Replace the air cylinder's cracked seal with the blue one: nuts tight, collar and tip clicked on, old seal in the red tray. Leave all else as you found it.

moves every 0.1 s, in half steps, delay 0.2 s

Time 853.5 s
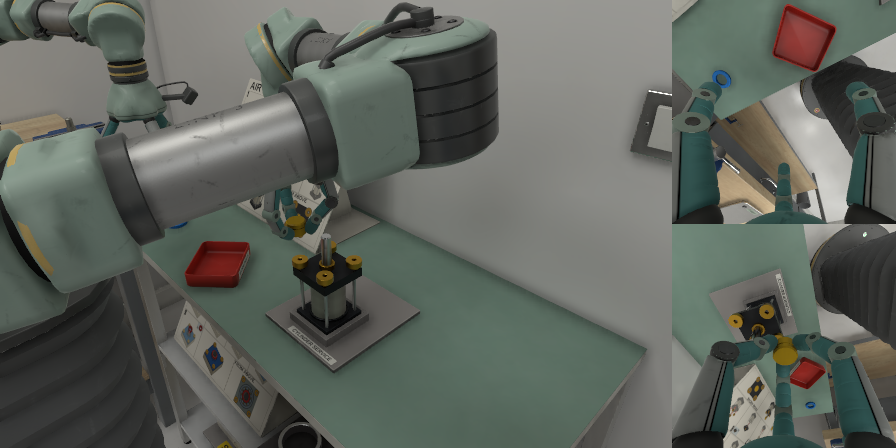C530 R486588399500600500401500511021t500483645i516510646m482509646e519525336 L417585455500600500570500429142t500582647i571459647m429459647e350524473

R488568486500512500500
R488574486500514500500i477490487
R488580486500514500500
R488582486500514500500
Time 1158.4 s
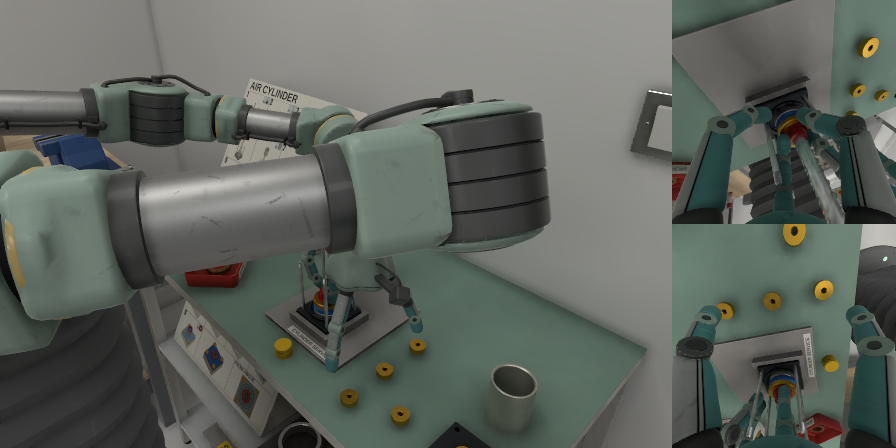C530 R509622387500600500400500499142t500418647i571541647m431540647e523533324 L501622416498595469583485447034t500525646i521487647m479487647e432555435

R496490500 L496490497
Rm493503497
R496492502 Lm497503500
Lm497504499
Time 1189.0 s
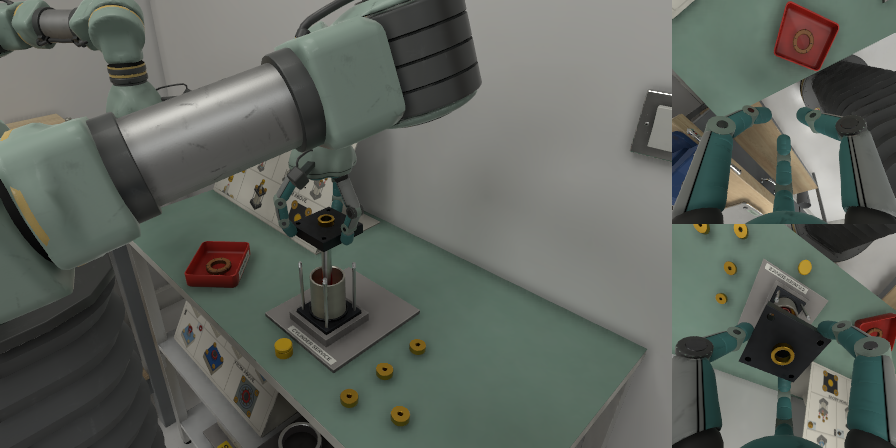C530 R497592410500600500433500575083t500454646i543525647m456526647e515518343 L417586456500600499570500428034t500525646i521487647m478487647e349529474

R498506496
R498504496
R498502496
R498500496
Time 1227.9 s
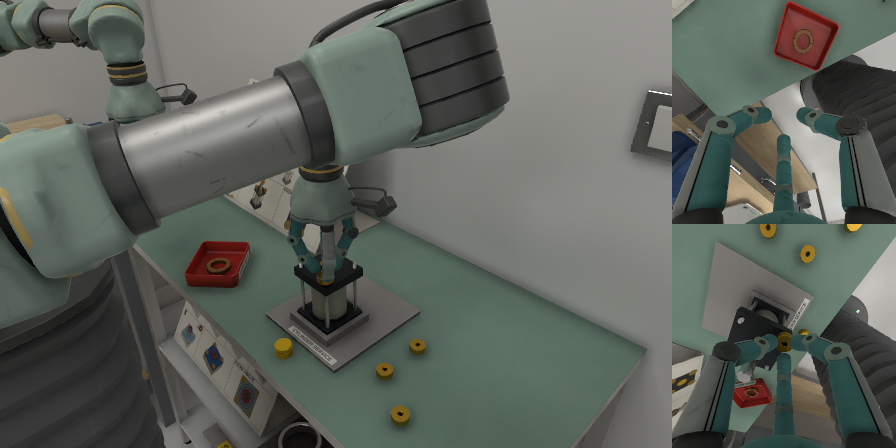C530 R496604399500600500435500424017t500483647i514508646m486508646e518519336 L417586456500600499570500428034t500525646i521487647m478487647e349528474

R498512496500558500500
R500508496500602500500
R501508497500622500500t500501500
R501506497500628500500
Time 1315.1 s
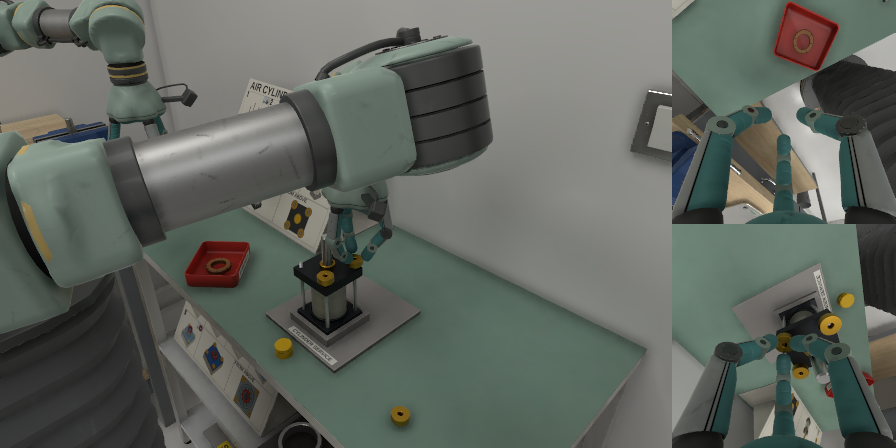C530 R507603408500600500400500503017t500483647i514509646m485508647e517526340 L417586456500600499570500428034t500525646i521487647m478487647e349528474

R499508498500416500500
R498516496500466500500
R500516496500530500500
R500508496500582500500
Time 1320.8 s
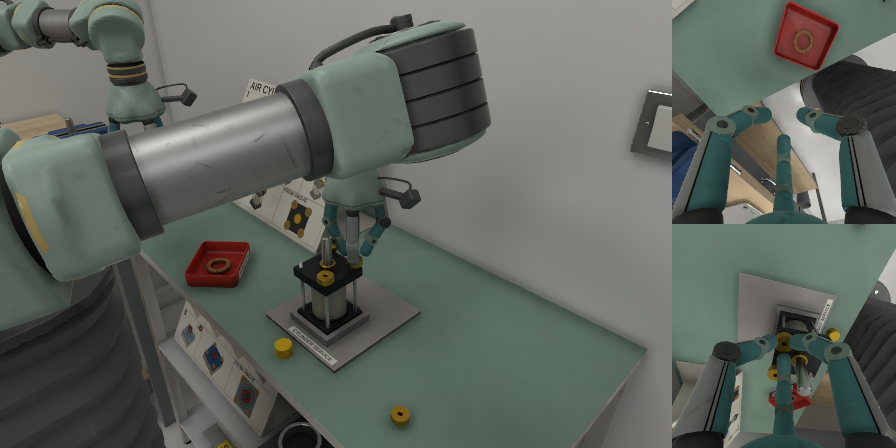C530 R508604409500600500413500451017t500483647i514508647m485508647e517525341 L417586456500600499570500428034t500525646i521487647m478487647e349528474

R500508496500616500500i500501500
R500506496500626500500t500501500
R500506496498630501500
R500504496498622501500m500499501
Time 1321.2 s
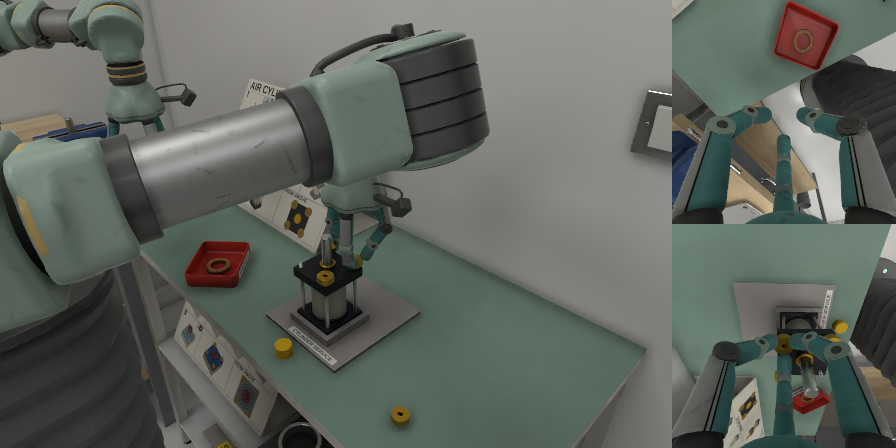C530 R507605409500600501400500496018t500483647i515507646m486509646e517527340 L416586456500600499570500428034t500525646i521487647m478487647e349528474

R500496496498586501500i499502501
R500488496500538500500t500501500
R500488496500474500500m500498500
R499490498500420500500
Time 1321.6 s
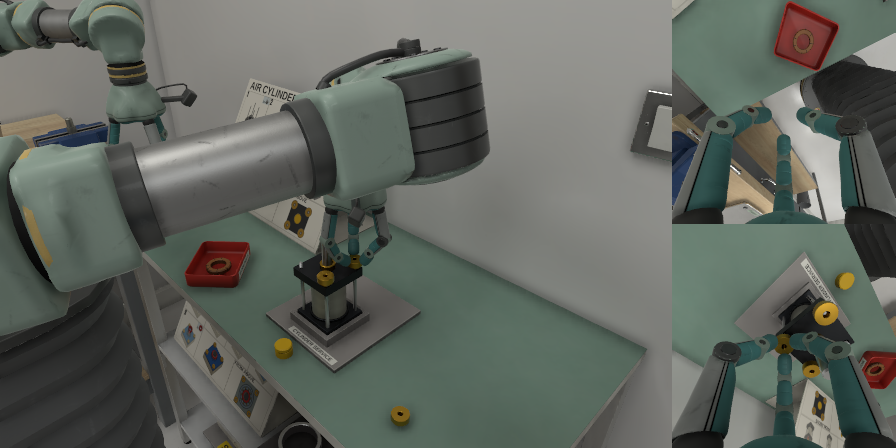C530 R508605409500600500417500556018t500483647i515509647m486509647e518529340 L417586456500600499570500428034t500525646i521487647m478487647e349529474

R499494498500388500500i500499499
R499496498502376499500m500500499
R498496496502374499500t500499500
R498498496500380500500m500501500
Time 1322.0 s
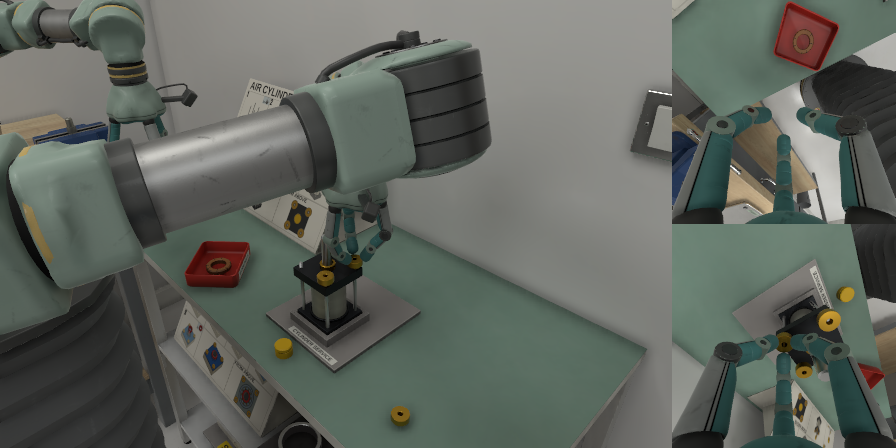C530 R508603409500600500401500513016t500484647i514509647m486508647e517526341 L417586456500600499570500428034t500525646i521487647m478487647e349528474

R498506496500416500500
R499516498500466500500
R501516497500530500500e499514507
R501508497500582500500e500512504
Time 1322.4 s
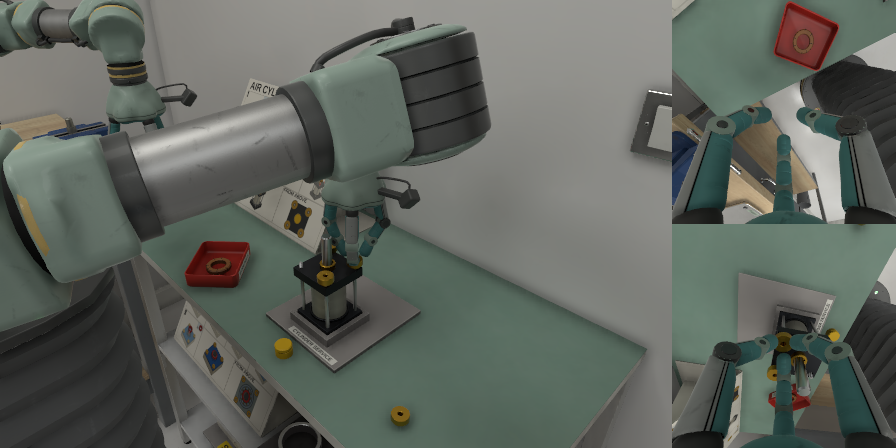C530 R507604409500600500413500451017t500483647i514508646m486508647e517525341 L417586456500600499570500428034t500525646i521487647m478487647e349528474

R500506496500614500500
R500506496500626500500
R500506496500630500500i499501501m499499500
R500504496498622501500
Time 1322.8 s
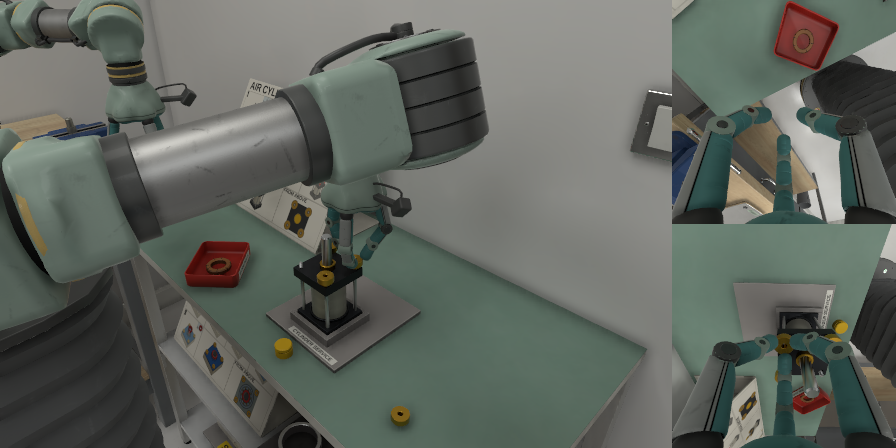C530 R507605409501600500400501496017t500483646i515508646m486509646e517527341 L416586456500600499570500428034t500525646i521487647m478487647e349528474

R500496496498586501500m499498500
R500488496500538500500t500501500
R500488496500474500500
R500490496500420500500
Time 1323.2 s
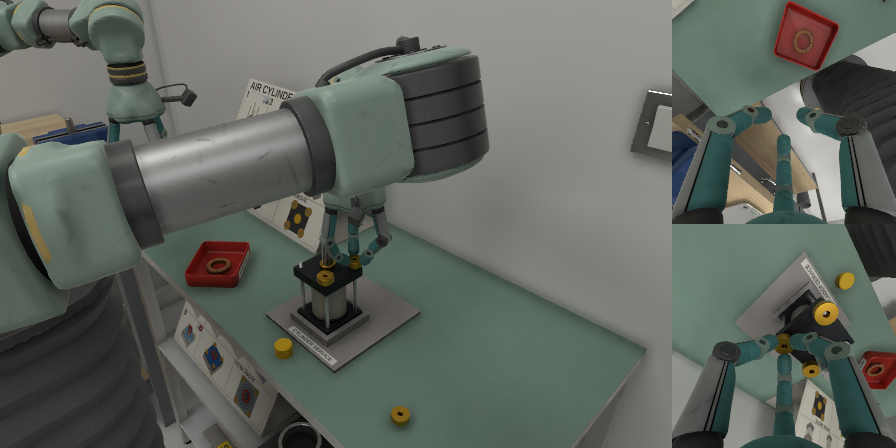C530 R507605409500600500417500556018t500483647i515508647m485509647e518528340 L417586456500600499570500428034t500525646i521487647m478487647e349528474

R498494496500388500500m501500500
R499494498500376500500t500499500m501501500
R499496498501374502500
R499498498501380502500
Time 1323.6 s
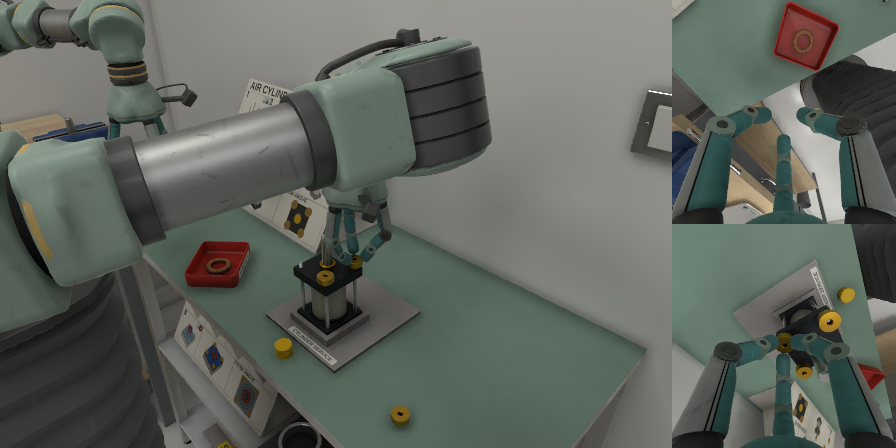C530 R508603408500600500401500513017t500484646i514509647m485508647e517526341 L417586456500600499570500428034t500525646i521487647m478487647e349528474

R499508498501418502500
R499516498502466499500
R500516496502530499500
R500508496500582500500i500499499
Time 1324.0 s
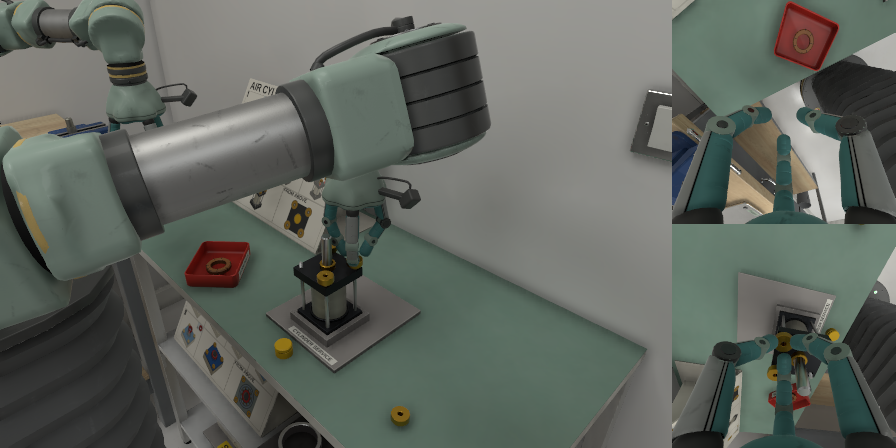C530 R508604409500600500412500452017t500483646i514509647m486508647e517525341 L417586456500600499570500428034t500525646i521487647m478487647e349528474

R500508496500614500500
R500506496498626501500
R500506496498628501500t500501500m499499501e500516504
R500504496498622501500
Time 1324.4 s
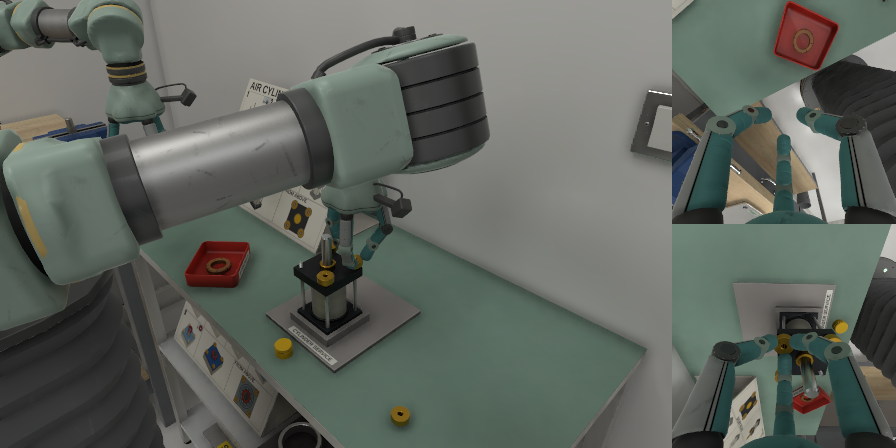C530 R507605409500600501400500496017t500483646i515508646m487509646e518528340 L416586456500600499570500428034t500525646i521487647m478487647e349528474

R500496496499586498500m498498501
R500488496500538500500i499501501
R500486496500474500500
R500490496500422500500
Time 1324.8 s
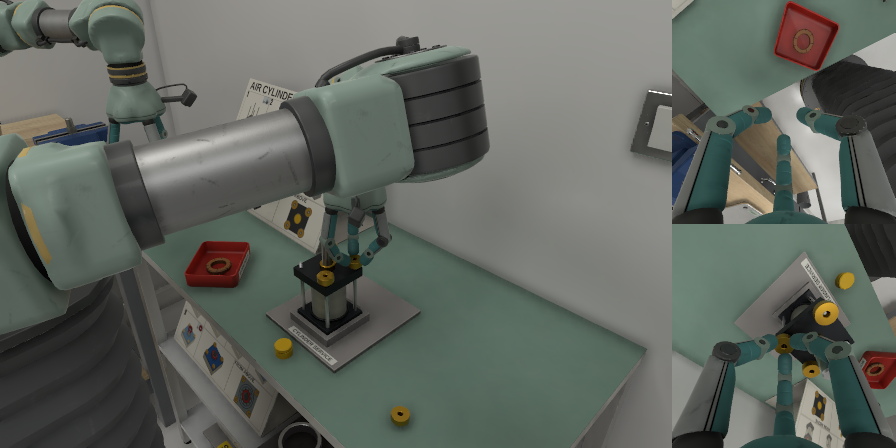C530 R507605409500600500417500556017t500483647i515508646m486509647e518528340 L417586456500600499570500428034t500525646i521487647m478487647e349528474

R498494496500388500500
R496496497500376500500m501501499
R499496498500374500500
R499498498500380500500
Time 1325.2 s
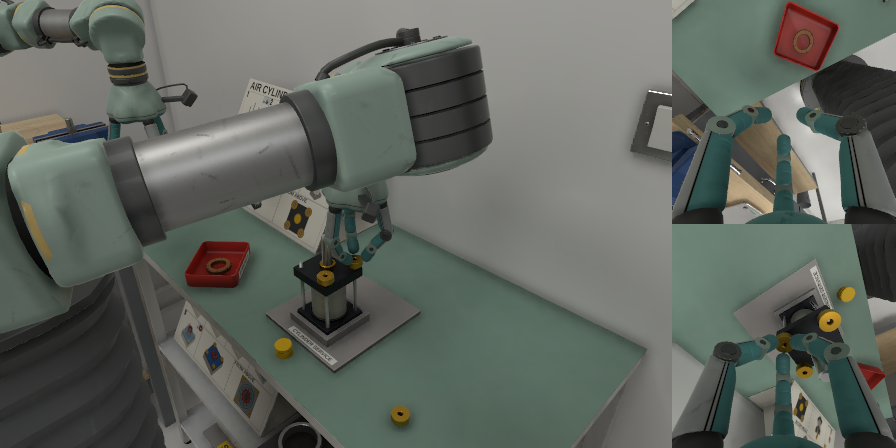C530 R508603408500600500401500513017t500484646i514509647m485507647e517526340 L417586456500600499570500428034t500525646i521487647m478487647e349528474

R499508498500416500500
R501516497500464500500
R500516496500530500500
R500508496500582500500m500500501
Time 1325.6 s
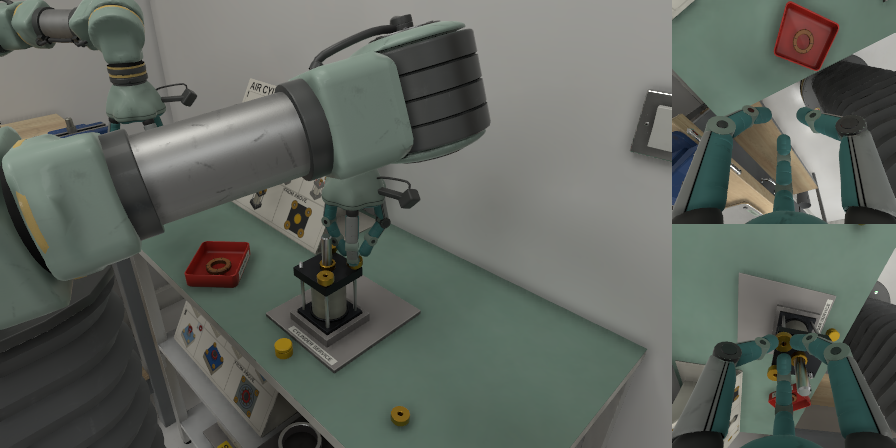C530 R508604409500600500413500452017t500484646i514509647m486508646e517525341 L417586456500600499570500428034t500525646i521487647m478487647e349528474

R500508496500616500500i500500499
R500508496500626500500
R500508496500630500500
R500506496500622500500t500499501i499500500
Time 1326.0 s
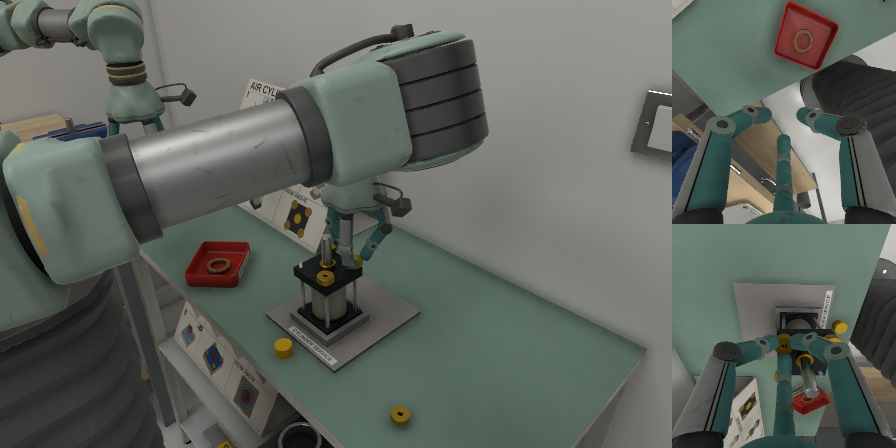C530 R507605409500600500400500496017t500484646i515508647m487509646e517527341 L416586456500600499570500428034t500525646i521487647m478487647e349528474

R500496496498586501500m498499501
R500488496498538501500
R500488496500474500500m497499501
R498490496500420500500
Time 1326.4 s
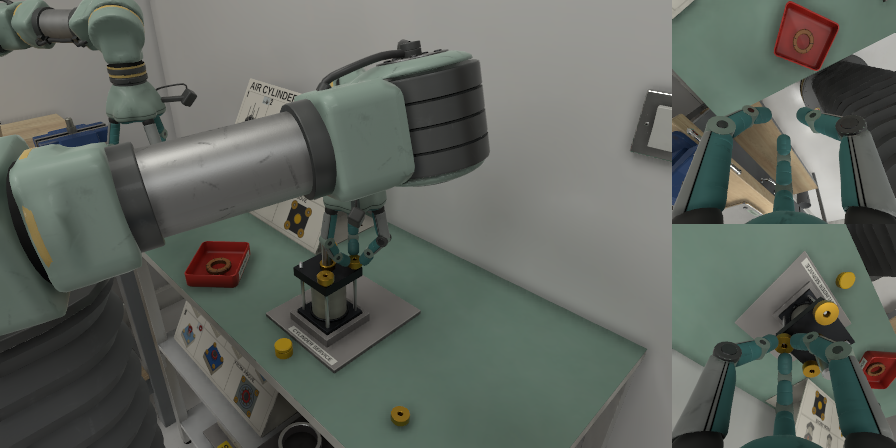C530 R508605409500600500417500556018t500483647i515508647m486509646e518529340 L417586456500600499570500428034t500525646i521487647m478487647e349528474

R498494496500388500500t500501499m500499500
R499496498500376500500m501500499
R499496498501374502500
R499498498501380502500m501501500
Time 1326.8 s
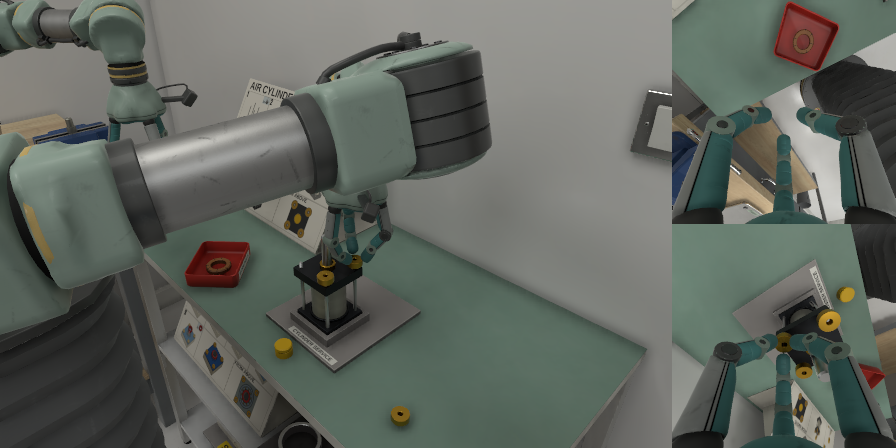C530 R508604409500600500401500513017t500483647i514508646m485508647e517526341 L417586456500600499570500428034t500525646i521487647m478487647e349528474

R501498497502416499500
R500498496502458499500
hold
hold
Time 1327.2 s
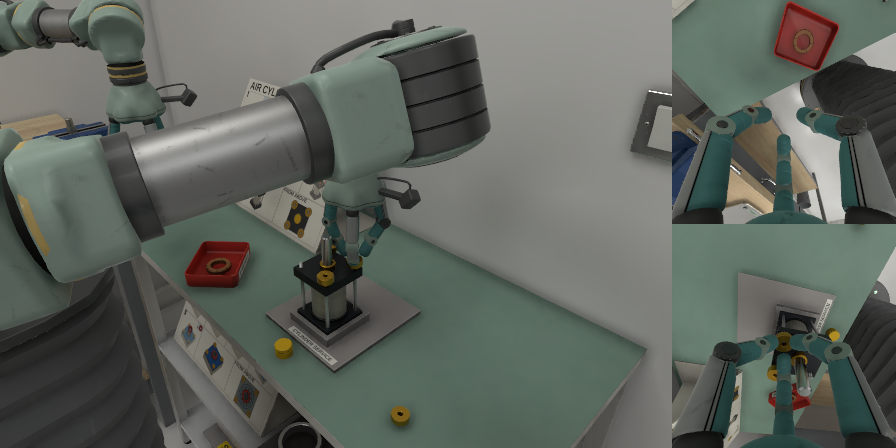C530 R508604409500600500413500451017t500484646i514508646m486509647e517525341 L417586456500600499570500428034t500525646i521487647m478487647e349528474

hold
R499508498
R499516498500508500500
R499516498500544500500e498514510
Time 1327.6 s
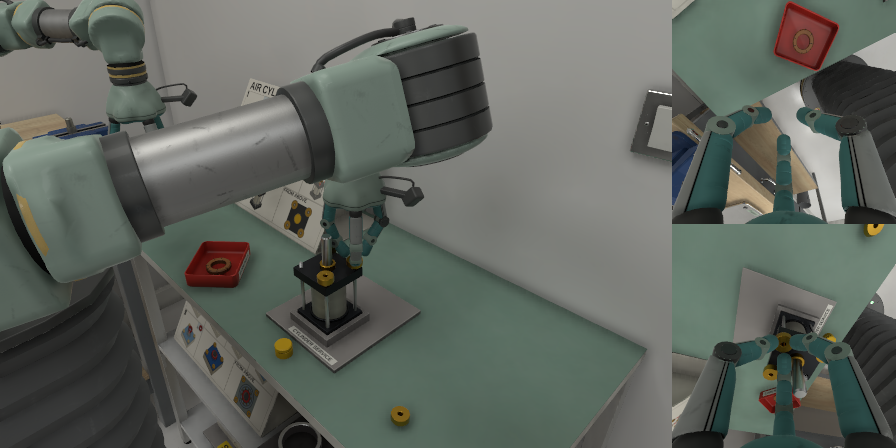C530 R508604409500600500414500449017t500484646i514508646m486509647e517525340 L417586456500600499570500428034t500525646i521487647m478487647e349528474

R498508496500584500500e499512507
R500508496498614501500m499499500
R500508496498624501500t500499501
R500506496498628501500m498499501
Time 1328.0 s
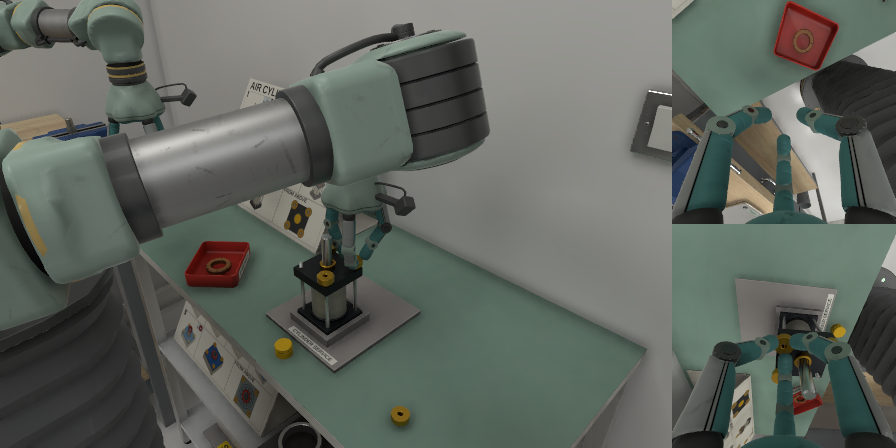C530 R507605409500600501401501487016t500484646i515507646m487509646e517526341 L416586456500600499570500428034t500525646i521487647m478487647e349528474

R500504496500622500500m498498501
R500496496500586500500i499501500
R500488496500536500500m498498501
R500488496498472501500
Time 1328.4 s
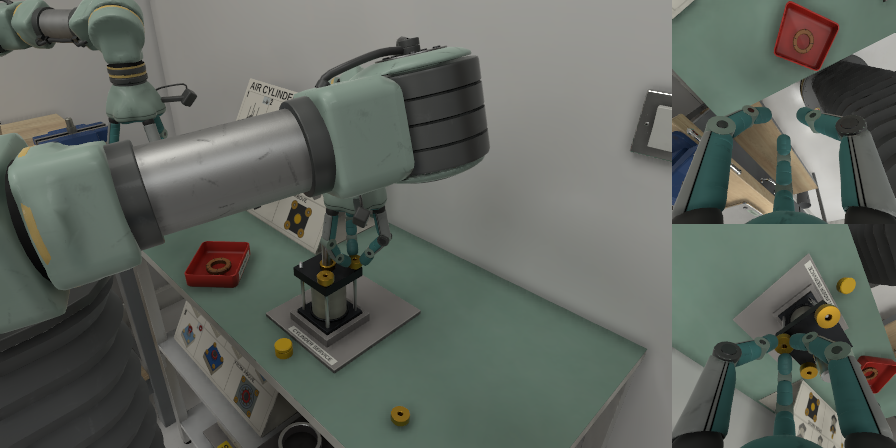C530 R507605409500600501416500554017t500483647i515508646m486509646e518529340 L417586456500600499570500428034t500525646i521487647m478487647e349528474

R499490498500420500500
R499494498500388500500m501500500
R498496496500376500500
R498496496500374500500
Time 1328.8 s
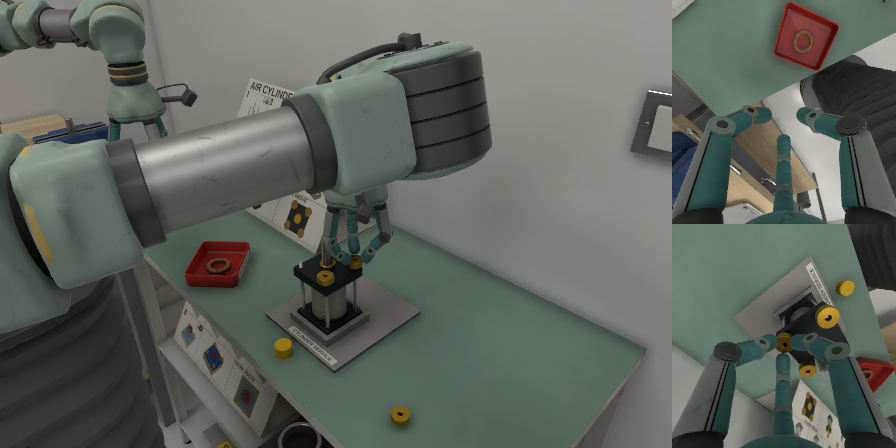C530 R508604409500600500403500523018t500483647i514509646m485507647e518527340 L417586456500600499570500428034t500525646i521487647m478487647e349528474

R499498498500380500500
R499508498501416502500
R499516498501464502500
R500516496500530500500
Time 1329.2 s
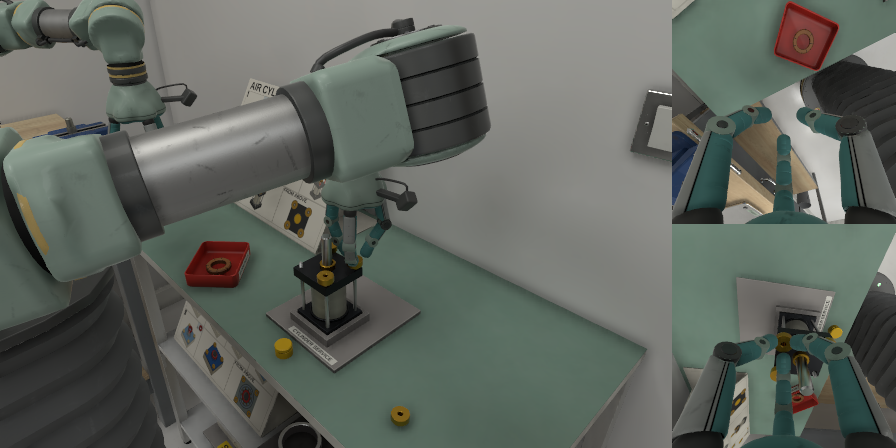C530 R508604409500600500411500454017t500483647i514509646m485508647e517525341 L417586456500600499570500428034t500525646i521487647m478487647e349528474

R500508496499582498500
R500508496499614498500t500501500m500501500
R500508496500626500500
R500508496500630500500
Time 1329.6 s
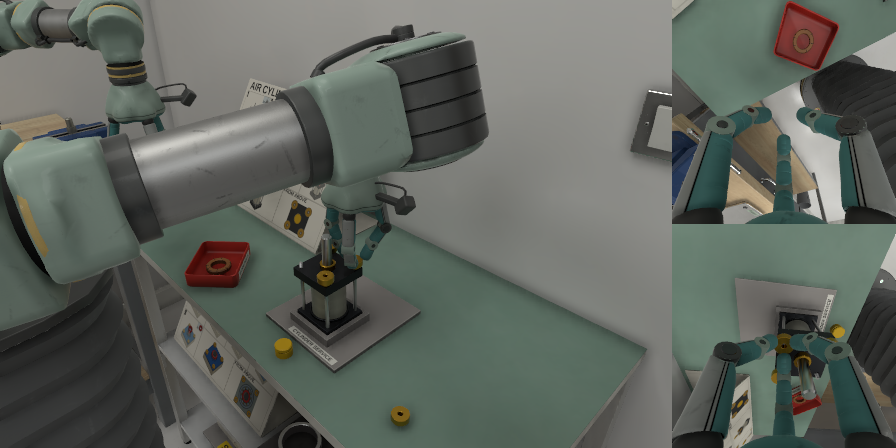C530 R507605409501600500401501486017t500483647i515508646m486508647e517527341 L416586456500600499570500428034t500525646i521487647m478487647e349528474

R500504496500624500500t500501499e501516502
R500496496500586500500
R499488494498538501500m499499500
R498486496500472500500
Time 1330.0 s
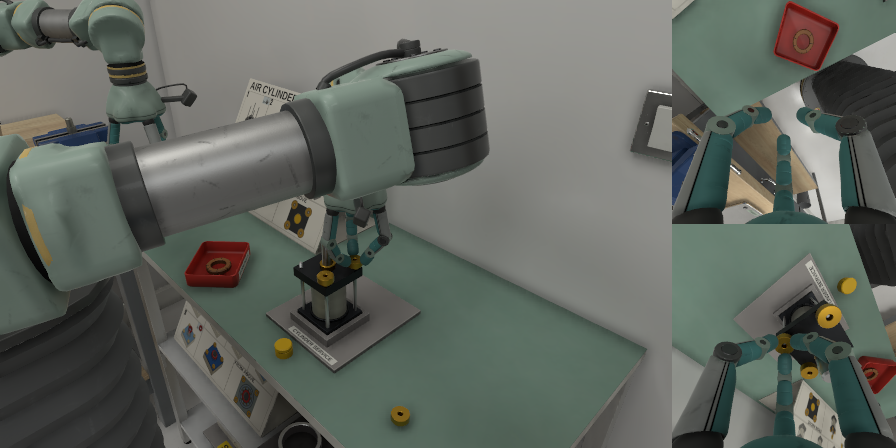C530 R508605409501600500416500554017t500484646i515508646m486509647e518529340 L417586456500600499570500428034t500525646i521487647m478487647e349528474

R498490496500420500500
R498494496500388500500
R498496496500378500500t500499500
R499496498501374502500
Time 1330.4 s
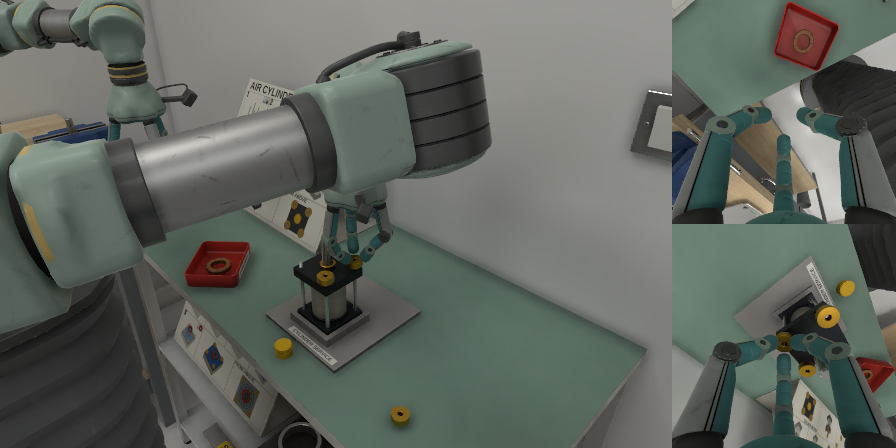C530 R508604409501600500403501522017t500484646i514509646m485508647e518527340 L417586456500600499570500428034t500525646i521487647m478487647e349528474

R501500497501380502500
R501508497500416500500
R499516498502464499500
R498514496500530500500
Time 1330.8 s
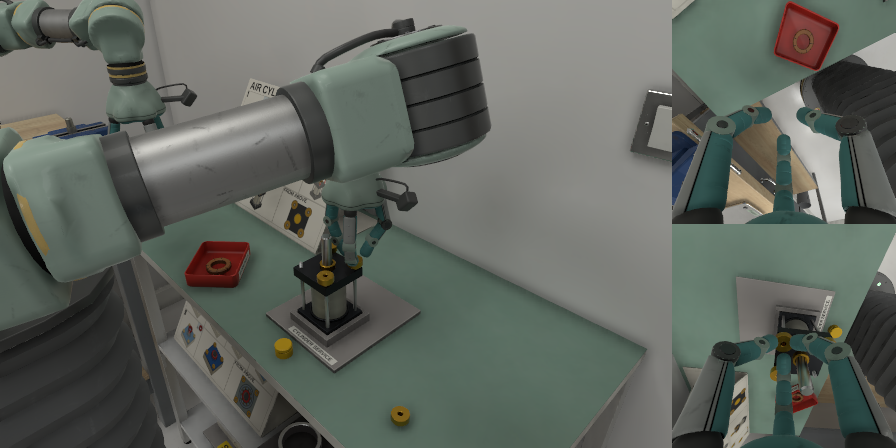C530 R508604409500600500411500454017t500483646i514509646m485508647e517525341 L417586456500600499570500428034t500525646i521487647m478487647e349528474

R500508496500582500500
R500508496500616500500
R500508496500626500500
R500506496498630501500t500501501m499500502
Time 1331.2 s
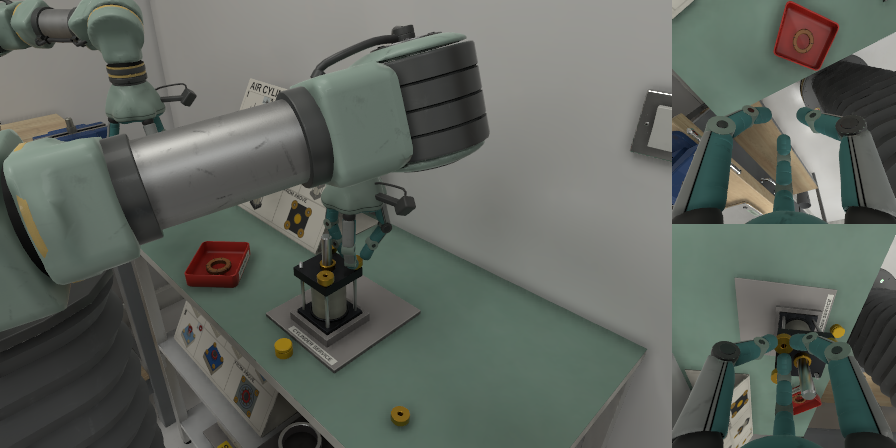C530 R507605409500600501401500487017t500483646i515508646m487508646e517527341 L416586456500600499570500428034t500525646i521487647m478487647e349528474

R500504496498622501500m498500502
R500496496498586501500
R500490496498538501500t500501500
R500488496500474500500
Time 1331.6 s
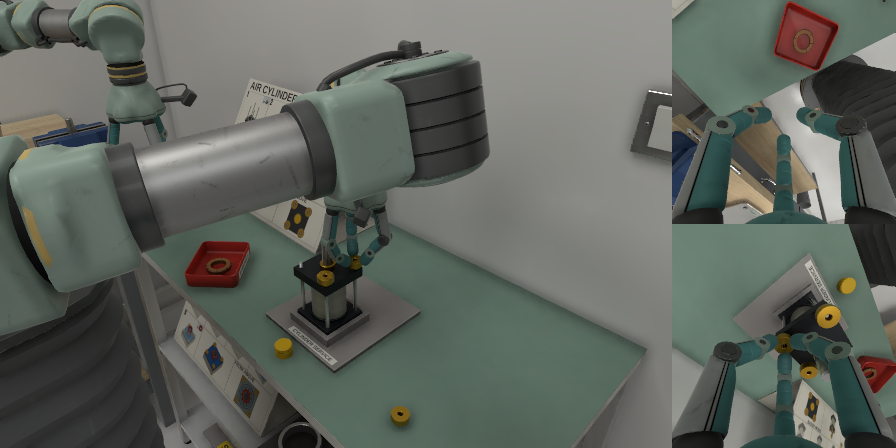C530 R507605409500600500416500554017t500483647i515508647m487509646e518530340 L417586456500600499570500428034t500525646i521487647m478487647e349528474

R500490496500420500500m498499501
R498494496500388500500m500500499
R497496499502376499500m501500499e494482510
R499496498502374499500
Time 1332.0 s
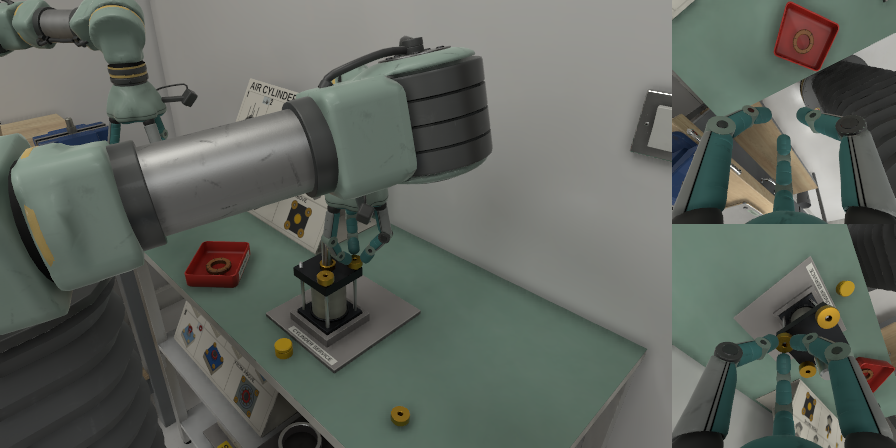C530 R508604408500600500403500522017t500484647i514509646m485508647e518528340 L417586456500600499570500428034t500525646i521487647m478487647e349528474

R499498498500380500500
R500508496500418500500
R499516498500466500500
R500516496500530500500
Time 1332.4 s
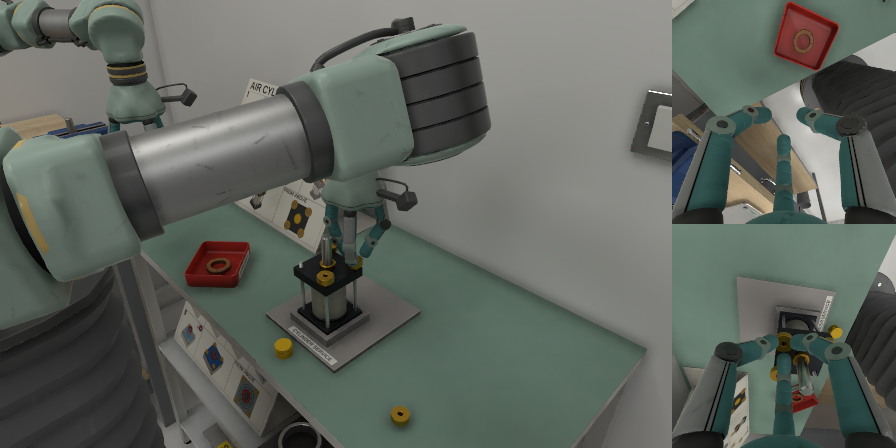C530 R508604409500600500411500454017t500484647i514509646m486508647e517525341 L417586456500600499570500428034t500525646i521487647m478487647e349528474

R498508496500582500500t500499500
R500508496500614500500
R500508496500626500500
R500508496498628501500
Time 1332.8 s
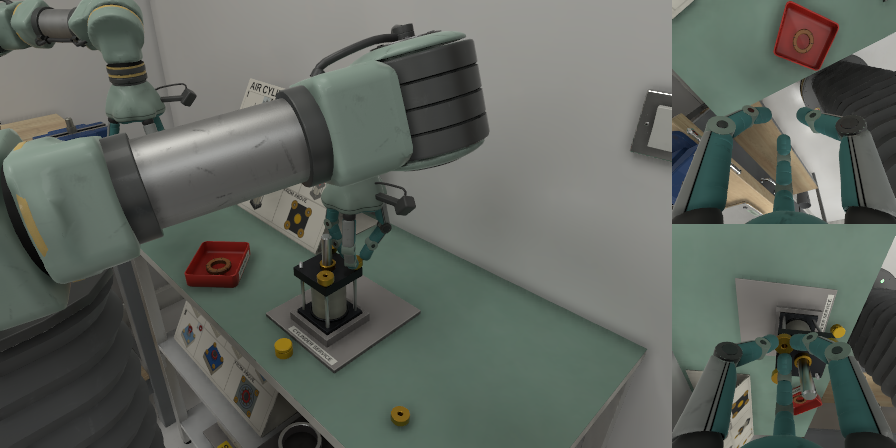C530 R507605409500600500401501487017t500484647i515508646m487509646e517527341 L416586456500600499570500428034t500525646i521487647m478487647e349528474

R500506496498622501500m499499501
R500496496498586501500m498499501
R500488496500540500500
R500488496500474500500
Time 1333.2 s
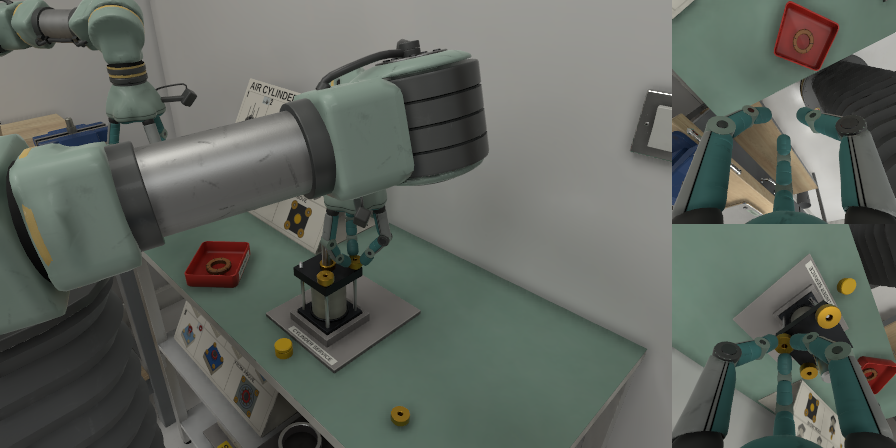C530 R508605409500600500416500554017t500483647i515508646m486509646e518529340 L417586456500600499570500428034t500525646i521487647m478487647e349528474

R498490496500420500500
R498494496500388500500m501500500
R499494498503376501500
R499496498501374502500
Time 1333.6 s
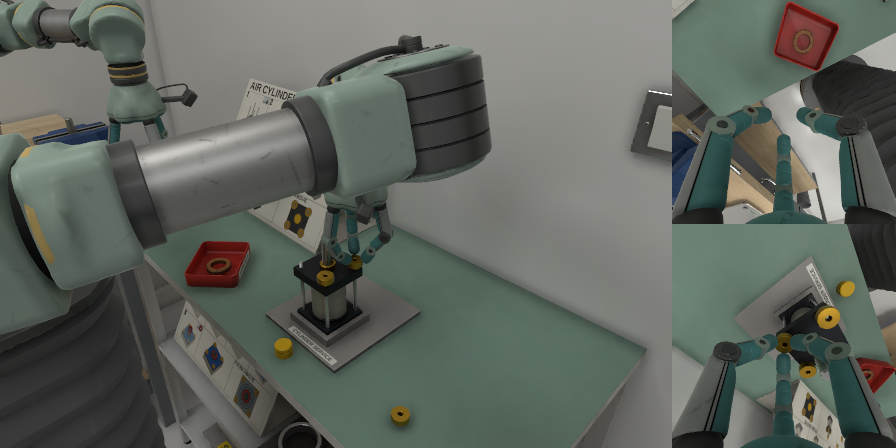C530 R508604409500600500403500522018t500483647i514509646m485508647e518527340 L417586456500600499570500428034t500525646i521487647m478487647e349528474

R498500496500380500500
R498508496500416500500
R498516496502466499500
R499514498500530500500
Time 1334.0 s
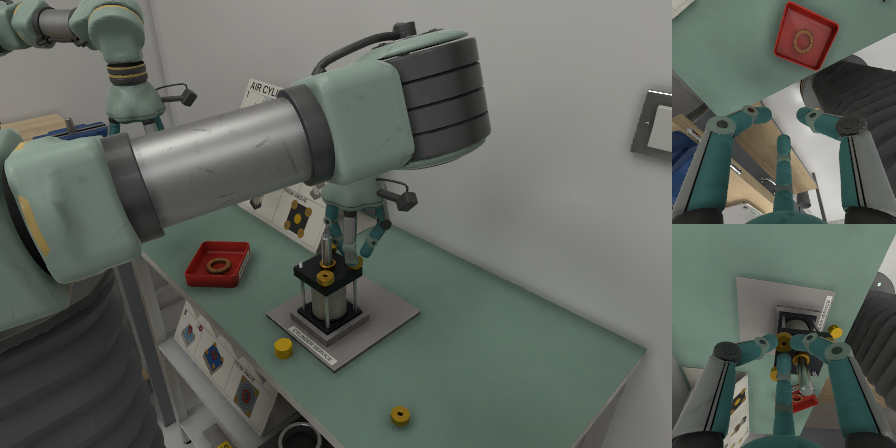C530 R507604409500600500411500454017t500483647i514509646m486508647e517526341 L417586456500600499570500428034t500525646i521487647m478487647e349528474

R501508497500582500500
R500508496500614500500e500514504
R500508496500626500500
R500506496498630501500t500501500m499499500
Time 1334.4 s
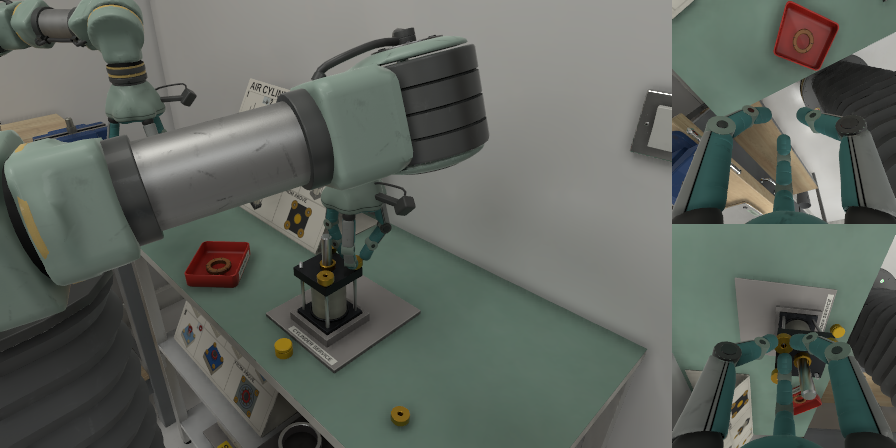C530 R507605409500600501401500487017t500483647i515508646m487509647e517527341 L416586456500600499570500428034t500525646i521487647m478487647e349528474

R500506496498622501500m498499500
R500506496498586501500
R500506496500546500500
hold
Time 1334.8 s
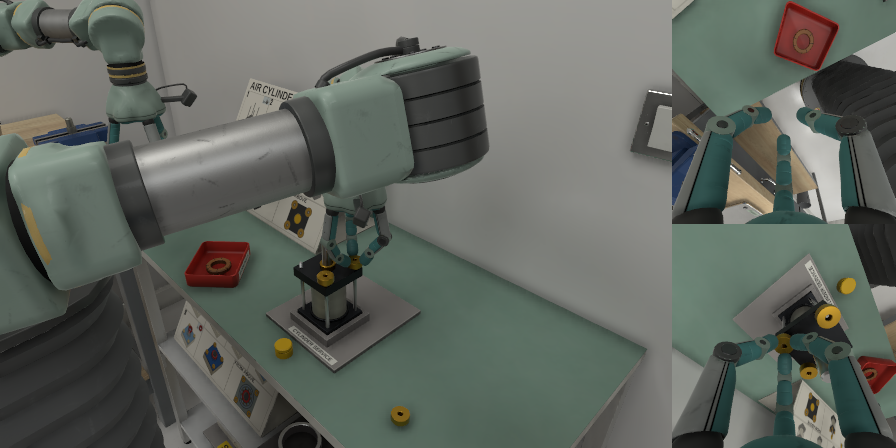C530 R507605409500600500416500554017t500484647i515508646m486509646e518529340 L417586456500600499570500428034t500525646i521487647m478487647e349528474

hold
hold
R500496496
R500488496498494501500i499500501m500498501
R498486496500458500500
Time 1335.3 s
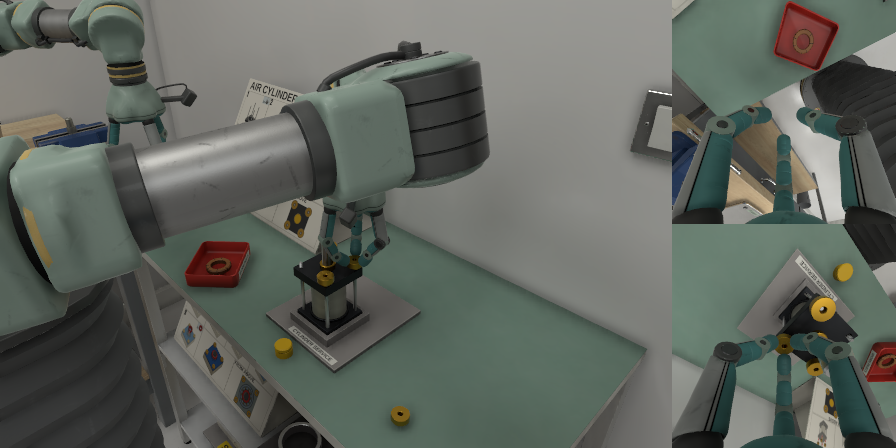C530 R508605409500600500419500559018t500484647i515508646m485509646e518529340 L417586456500600499570500428034t500525646i521487647m478487647e349528474

R498490496500416500500m501499500
R498494496500386500500t500499500i500500499m501501499
R498496496500376500500
R499496498501374502500
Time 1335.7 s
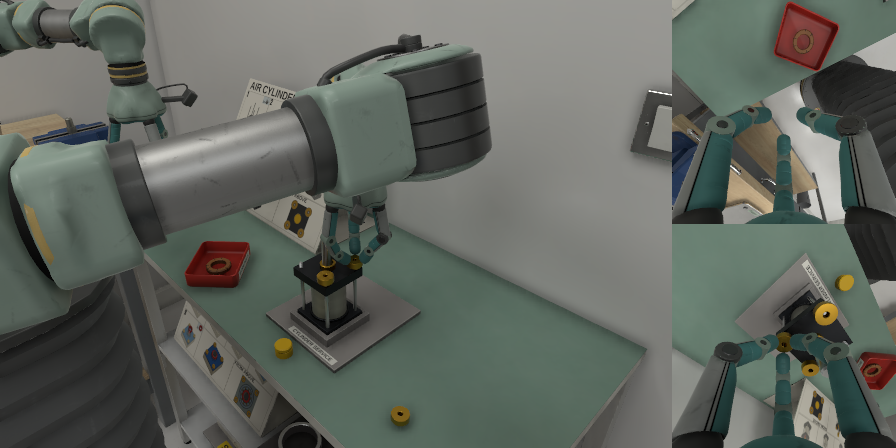C530 R508604409500600500405500531017t500484647i514508647m485507647e518527340 L417586456500600499570500428034t500525646i521487647m478487647e349528474

R501500497503382501500
R501508497502418499500
R499516498500464500500
R498514496500530500500
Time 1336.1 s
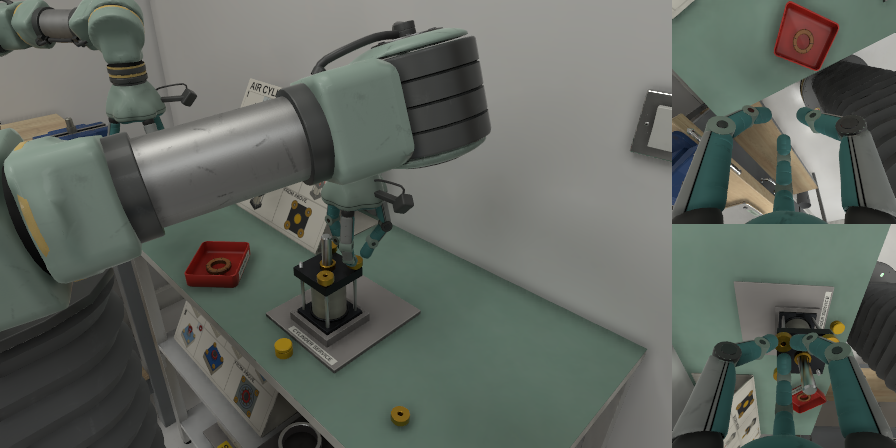C530 R508604409500600500409500459017t500483647i514509646m486508646e517525341 L417586456500600499570500428034t500525646i521487647m478487647e349528474

R498508496500582500500
R500508496500614500500m499500501
R500508496498626501500t500501500m498500502
R500506496498630501500
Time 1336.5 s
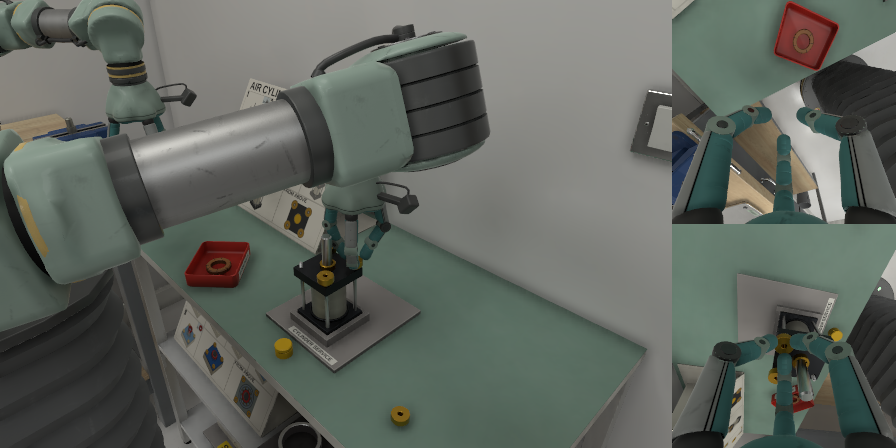C530 R507605409500600501403500478017t500483647i515508646m487508645e518527341 L416586456500600499570500428034t500525646i521487647m478487647e349528474

R500504496498624501500i499500501
R500498496498586501500m497500502
R500488496498538501500i498500501
R500488496500472500500
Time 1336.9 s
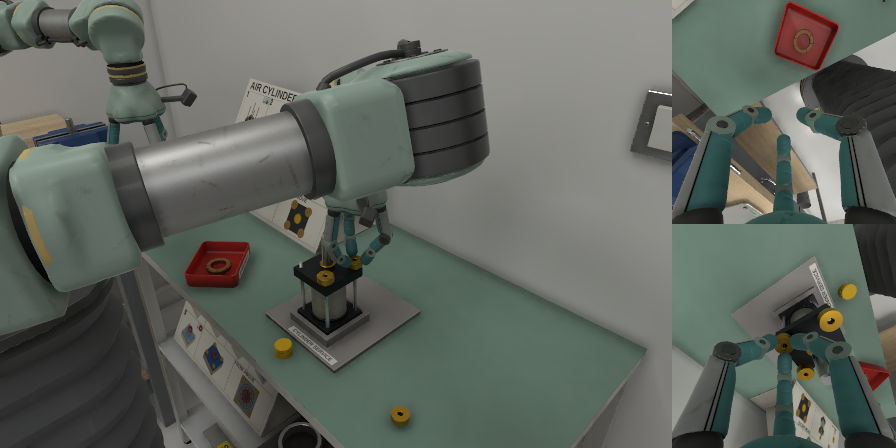C530 R508605409500600500413500550017t500483647i515508647m487509646e518530340 L417586456500600499570500428034t500525646i521487647m478487647e349528474

R498490496500420500500i498500500
R498496496500388500500i500500499m500500499
R499496498502378499500m501500499
R499496498502374499500
